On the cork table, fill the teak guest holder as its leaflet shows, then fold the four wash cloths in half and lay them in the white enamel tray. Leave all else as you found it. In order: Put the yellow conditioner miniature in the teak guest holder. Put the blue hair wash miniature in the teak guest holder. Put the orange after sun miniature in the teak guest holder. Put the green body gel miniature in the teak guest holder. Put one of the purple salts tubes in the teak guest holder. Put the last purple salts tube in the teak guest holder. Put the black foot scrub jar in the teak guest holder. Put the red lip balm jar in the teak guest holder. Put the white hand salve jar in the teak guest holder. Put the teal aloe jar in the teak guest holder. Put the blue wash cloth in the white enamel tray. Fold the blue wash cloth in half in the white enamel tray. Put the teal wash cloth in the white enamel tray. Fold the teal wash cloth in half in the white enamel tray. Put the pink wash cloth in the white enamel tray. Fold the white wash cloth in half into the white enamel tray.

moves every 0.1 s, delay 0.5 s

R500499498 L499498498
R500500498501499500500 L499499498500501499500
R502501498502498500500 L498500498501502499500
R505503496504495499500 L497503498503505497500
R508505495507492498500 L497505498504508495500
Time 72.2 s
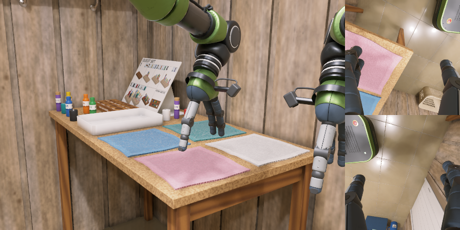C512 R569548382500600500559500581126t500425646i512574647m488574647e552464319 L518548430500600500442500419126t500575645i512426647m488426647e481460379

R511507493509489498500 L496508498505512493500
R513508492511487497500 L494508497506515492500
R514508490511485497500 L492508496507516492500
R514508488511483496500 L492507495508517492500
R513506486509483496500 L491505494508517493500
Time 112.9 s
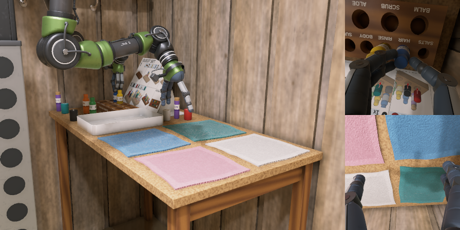C512 R504549530514598510441500581126t500425646i512574647m488574647e418503485 L420560689492599486442507581020t500520646i512484647m488482646e385498611

L498489499t500502500i500496500m500498500
L496479496
L492472492t500504500i500495500m500496500
L483475483502500499500
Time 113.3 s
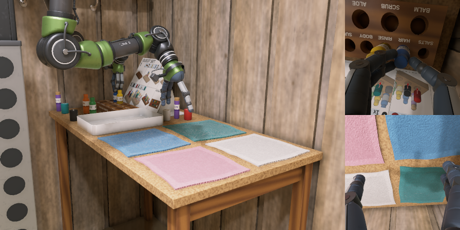C512 R504549530514598510441500581126t500425646i512574647m488574647e418503485 L420560689492599486442507581020t500519646i512483647m488482646e385498611

L473483473504500498500t500503500i500497500m500496500
L465494465504500498500t500503500i500497500m500497500
L462500462504500498500t500504500i500496500m500496500
L462505462504500498500
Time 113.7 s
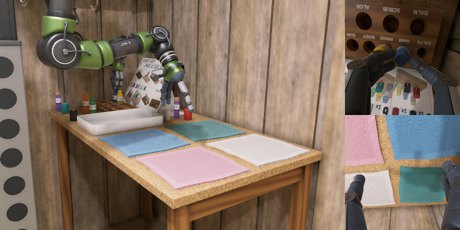C512 R504549530514599510441500581126t500425646i512574647m488574647e418503485 L419555688492599486442507581023t500521646i512480647m488480646e384498611

L462506462505500497500t500503500i500496500m500496500
L463506463505500497500t500502500
L463505463504499498500t500503500
L468504468503499498500t500502500
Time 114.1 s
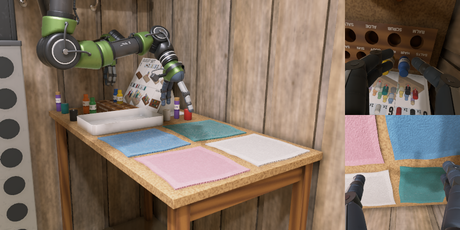C512 R504549530514598510441500581126t500425646i512574647m488574647e418503485 L410550679494599490442505581031t500525645i512477647m488476647e376502600

L473504473503500498500i500499500m500499500
L481503481
L488502488
L494501494
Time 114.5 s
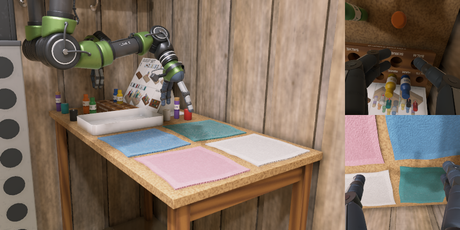C512 R504549530514598510441500581126t500425646i512574647m488574647e418503485 L397552665498600497442502582038t500528645i512473647m488472647e364504582

hold
hold
hold
L500501500t500499500m500501500
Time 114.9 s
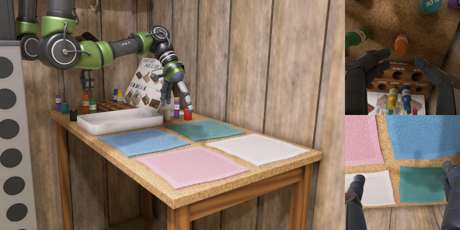C512 R504549530514598510441500581126t500425646i512574647m488574647e418503485 L388554656500600500442500582041t500530645i512472647m488472647e356502568

L500504500i500501500
L499510500501500500500t500496499i500504499m500503499
L499515500t500497500i500503500m500503500
L499517499t500496499i500503499
L500515500t500499500i500501500
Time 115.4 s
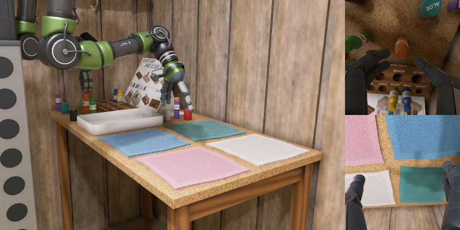C512 R504549530514598510441500581126t500425646i512574647m488574647e418503485 L387554655500600500442500582041t500530645i512472647m488471647e355502566

L499512500t500497500i500503500m500502500
L499508500t500501501i500500501m500501500
hold
Li500499500
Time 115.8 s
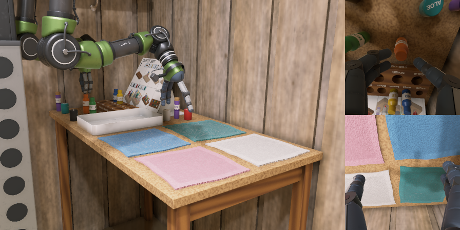C512 R504549530514598510441500581126t500425646i512574647m488574647e418503485 L387556655500600500442500582037t500528645i512473647m488473646e355502566

hold
Lt500494500i500506499m500505500
hold
Lt500494500m500505500
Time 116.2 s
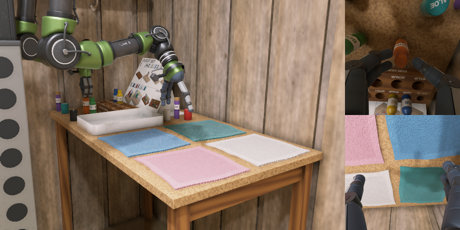C512 R504549530514598510441500581126t500425646i512574647m488574647e418503485 L387562655500600500442499582032t500525645i512476647m488475646e355502566

Lt500494500i500505500m500505500
Lt500494500i500504500m500505500
Lt500494500i500504500m500505500
Lt500494500i500505500m500505500
Lt500499500m500500499
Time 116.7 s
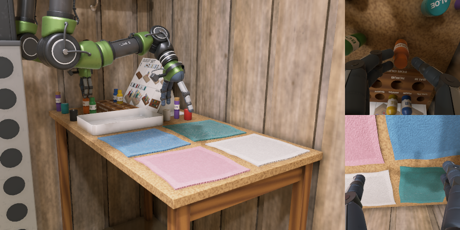C512 R504549530514598510441500581126t500425646i512574647m488574647e418503485 L387562655500600500442499582027t500522646i512479646m488478647e355502566

Lt500496498i500502499m500503499
Lt500491496i500505498m500506498
Lt500489495i500506497m500508497
hold
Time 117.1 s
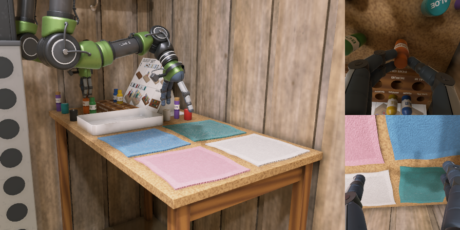C512 R504549530514598510441500581126t500425646i512574647m488574647e418503485 L387562655500600500442499582016t500516646i512483646m488483647e355502566

Lt500491497i500507498
hold
hold
L500495500
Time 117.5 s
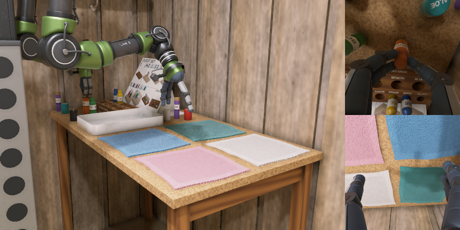C512 R504549530514598510441500581126t500425646i512574647m488574647e418503485 L387562655500600500442499582014t500515646i512484647m488484647e355502566

L501489500
L503478500
L507470500t500491496i500508497m500508497
L517466500t500490496m500509497
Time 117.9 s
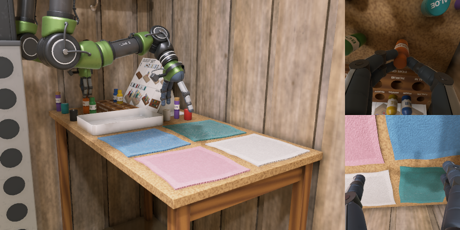C512 R504549530514598510441500581126t500425646i512574647m488574647e418503485 L387562655500600500442499582012t500514645i512484646m488484646e355502566

L529469501499500499500t500489495i500509496m500510497
L540479502t500488495i500510496
L547489502498500499500
L550497502m500511496
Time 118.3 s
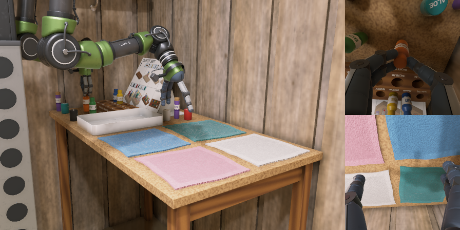C512 R504549530514598510441500581126t500425646i512574647m488574647e418503485 L388559655500600501442499581012t500514645i512484647m488484646e355502566

L551499502498500499500
L551500502
L550500502
L550501503499500499500
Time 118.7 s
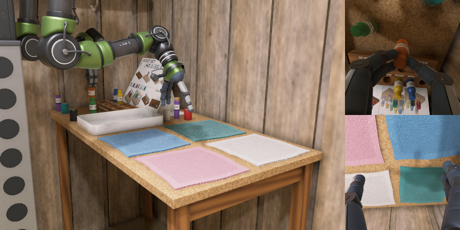C512 R504549530514598510441500581126t500425646i512574647m488574647e418503485 L397548656500600500442500581012t500513645i512484646m488484646e357503572

L548502503
L542505504499500499500
L533507504499500499500
L522508504
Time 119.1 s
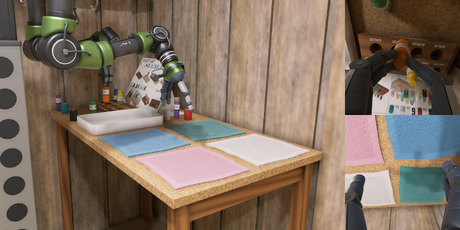C512 R504549530514599510441500581126t500425646i512574647m488574647e418503485 L415548658501600498442502581012t500513645i512484646m488484646e365504584

L514506503
hold
hold
hold
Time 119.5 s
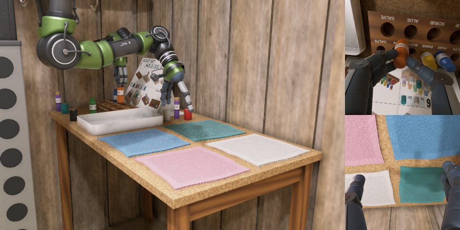C512 R504549530514598510441500581126t500425646i512574647m488574647e418503485 L433549659501600497442503581012t500513645i512484646m488484646e376503592

hold
L499500499
L499501499
L499502499
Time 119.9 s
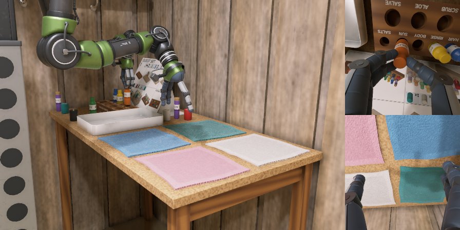C512 R504549530514598510441500581126t500425646i512574647m488574647e418503485 L439551661501600497442504581012t500513645i512484646m488484646e380502596

L499503499
L499504499
L499505499
L499506499
L499506500
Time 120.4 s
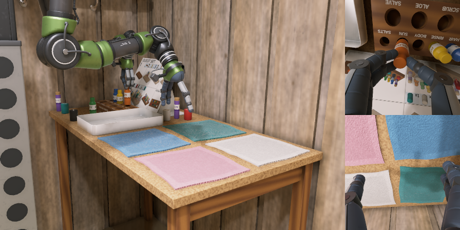C512 R504549530514598510441500581126t500425646i512574647m488574647e418503485 L439552661502600497442504581012t500513645i512484646m488484646e380502596

L499506500
L500506500
L500506499
L500506499
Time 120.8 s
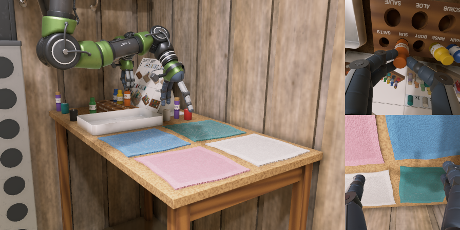C512 R504549530514598510441500581126t500425646i512574647m488574647e418503485 L439554661502600497442504581012t500513645i512484646m488484646e380502595

L499505499
L499505499
L499504499
L499503500
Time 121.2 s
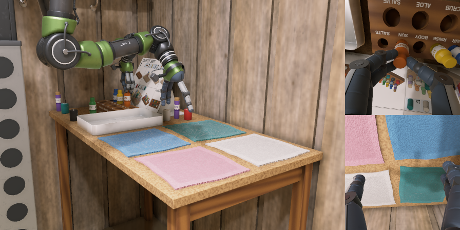C512 R504549530514598510441500581126t500425646i512574647m488574647e418503485 L439556661502600497442504581012t500513645i512484646m488484646e380502595

L499502500t500489496i500511496
L499502500
L499502499
L499502499
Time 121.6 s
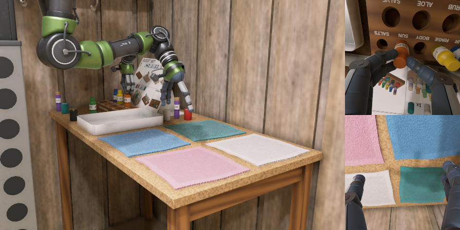C512 R504549530514598510441500581126t500425646i512574647m488574647e418503485 L439558661502600497442504581012t500513645i512484646m488484646e380502595

hold
hold
L499501500
hold
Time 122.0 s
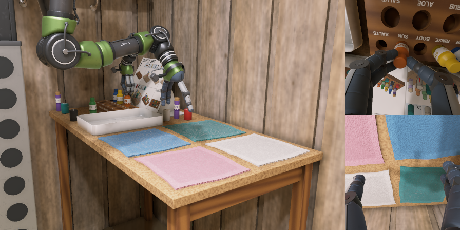C512 R504549530514598510441500581126t500425646i512574647m488574647e418503485 L439559661502600497442504581012t500513645i512485646m488485646e380502595

hold
L499499499
hold
hold
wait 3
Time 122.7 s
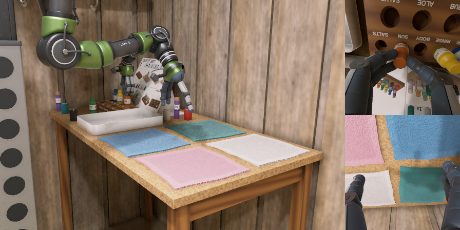C512 R504549530514598510441500581126t500425646i512574647m488574647e418503485 L439560661502600497442504581012t500514645i512485646m488485646e380502595

L500500500t500494498i500506498m500506498
Lt500499500i500501500m500501500
Lt500501500i500499500m500499500
Lt500502500i500497500m500497500
Lt500504500i500496500m500496500
Lt500507500i500495500m500495500
Li500495500
L499499499i500497500m500499500
Li500499500
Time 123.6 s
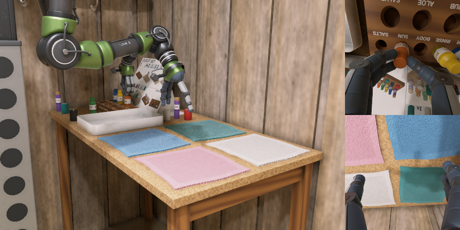C512 R504549530514598510441500581126t500425646i512574647m488574647e418503485 L439560661502600497442504581015t500515646i512483647m488483647e380502595

Li500501500
hold
hold
L499495500
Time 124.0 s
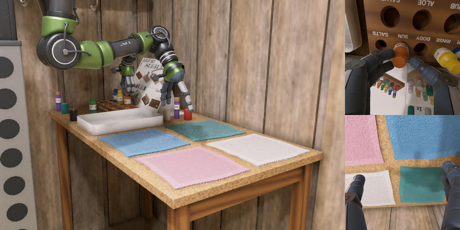C512 R504549530514599510441500581126t500425646i512574647m488574647e418503485 L439560661502600497442504581025t500521646i512479647m488479647e380502595

L498489499t500501500m500499500
L496478497
L491472493t500502500i500498500m500497500
L480474485
L468483477501500501500t500503500i500496500m500497500
L460494471
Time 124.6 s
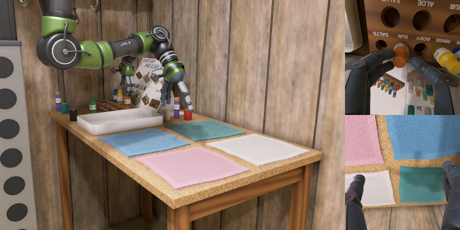C512 R504549530514598510441500581126t500425646i512574647m488574647e418503485 L439560661502600497442504581026t500522646i512479646m488479647e380502595

L457501470t500503500i500497500m500497500
L457504469501500500500
L457505469t500503500i500497500m500497500
L458505469501500501500i500498500
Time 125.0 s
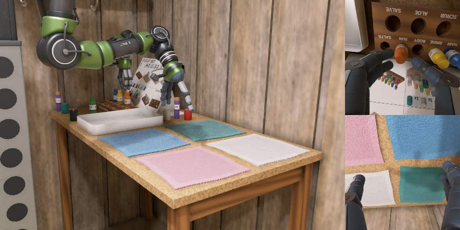C512 R504549530514599510441500581126t500425646i512574647m488574647e418503485 L436551658502600497442504581029t500524646i512478647m488477647e377503593

L459505470501500501500t500502500i500498500m500498500
L463504473
L469503478i500499500m500499500
L478502484
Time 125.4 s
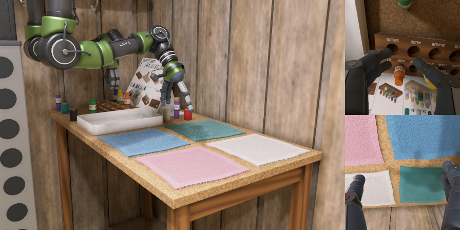C512 R504549530514598510441500581126t500425646i512574647m488574647e418503485 L420551646501600498442502581036t500527646i512474647m488474647e363504583

L486502490
L493501495
hold
hold
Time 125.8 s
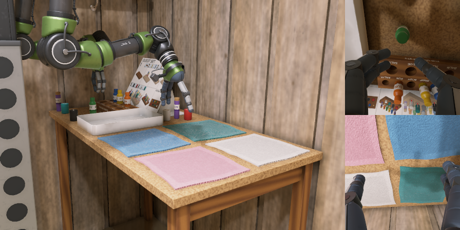C512 R504549530514598510441500581126t500425646i512574647m488574647e418503485 L406552636501600500442501581040t500529646i512472647m488472647e348502572

hold
L500502500501500500500t500499500i500501500m500501500
L500505499
L499511499t500495499i500503499m500503499
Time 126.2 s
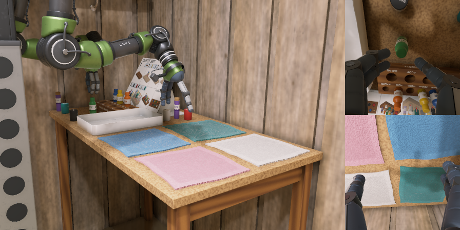C512 R504549530514598510441500581126t500425646i512574647m488574647e418503485 L402553632501600500442501582041t500530646i512472647m488472647e342500567

L499515499500500501500t500497500i500503500m500503500
L499517500t500495499i500503500m500504500
L500516500t500499500m500501500
L500512500t500501500
L499508499
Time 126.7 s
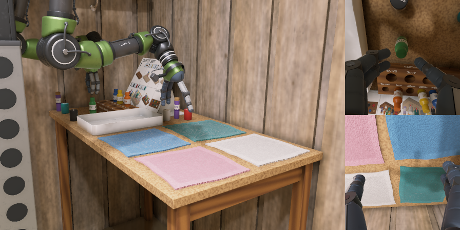C512 R504549530514598510441500581126t500425646i512574647m488574647e418503485 L402554632500600500442500581040t500529646i512472647m488472647e342499567

L499504499t500501500
hold
hold
Lt500496500i500504500m500504500
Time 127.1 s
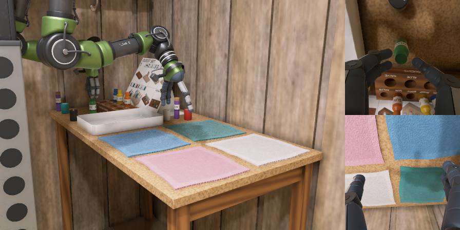C512 R504549530514598510441500581126t500425646i512574647m488574647e418503485 L402560632499600500442500582032t500525645i512475646m488475647e342500568

Lt500495500
Li500505500m500505500
Lt500495500i500505500m500505500
Lt500495500i500505500m500505500
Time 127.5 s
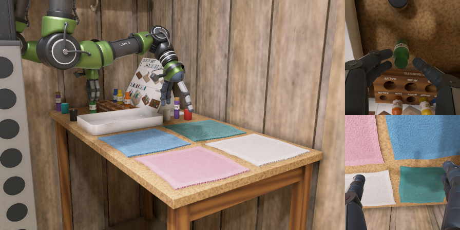C512 R504549530514598510441500581126t500425646i512574647m488574647e418503485 L402562632499600500442500581034t500526645i512475646m488475646e342500568

Li500505500m500505500
Lt500495500i500505500m500505500
Lt500495500i500505500m500505500
Lt500501500i500505500m500505500
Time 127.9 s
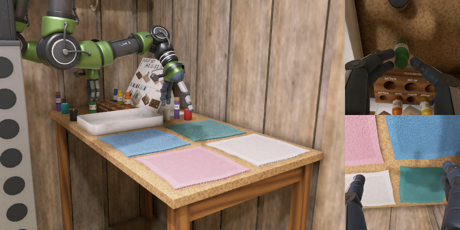C512 R504549530514598510441500581126t500425646i512574647m488574647e418503485 L402562632499600500442500581025t500521645i512480646m488479646e342500568

Lt500496499i500503499m500503499
Lt500491496i500506497m500506497
Lt500485494i500508496m500508496
Lt500487494
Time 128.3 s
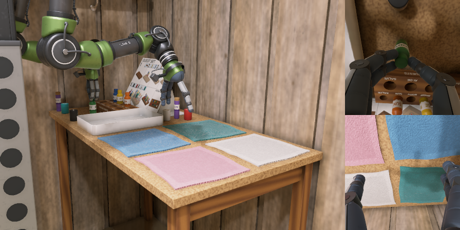C512 R504549530514598510441500581126t500425646i512574647m488574647e418503485 L402562632499600500442500581015t500517646i512485647m488484647e342500568

Li500509497m500510497
hold
Lt500489496m500510496
Li500510496
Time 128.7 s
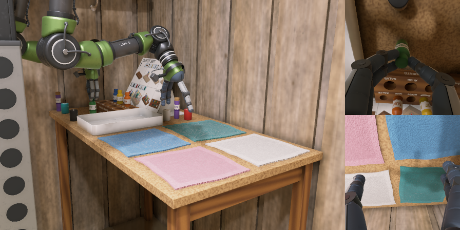C512 R504549530514598510441500581126t500425646i512574647m488574647e418503485 L402562632499600500442500581013t500516645i512486646m488486646e342500568

hold
L500499500
L500495500
L500489501500501500500
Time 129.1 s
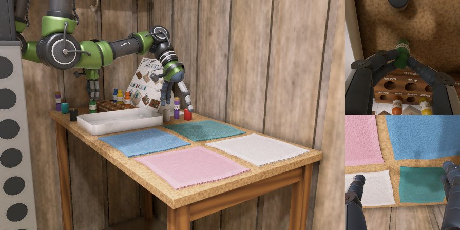C512 R504549530514598510441500581126t500425646i512574647m488574647e418503485 L402562632500600500442500581011t500514644i512486646m488485647e342500568

L501479502500502500500
L503471505500503500500
L507469510500506500500
L511473515500509500500
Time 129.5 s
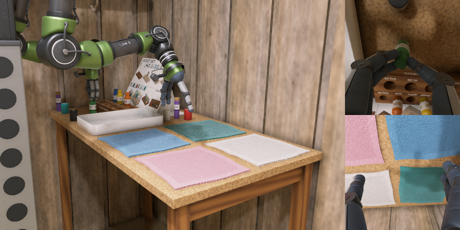C512 R504549530514598510441500581126t500425646i512574647m488574647e418503485 L402562632499600500442500581012t500515645i512486646m488485646e342500568

L511482515499514500500
L510489514499517500500
L509494514499519500500
L511496515499519499500
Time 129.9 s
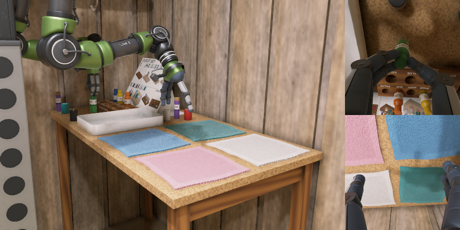C512 R504549530514598510441500581126t500425646i512574647m488574647e418503485 L402556633500600500444500583012t500515645i512486646m488485646e343500568

L512498517499519499500
L513499519499519499500
L514500521499519500500
L515500521499519500500
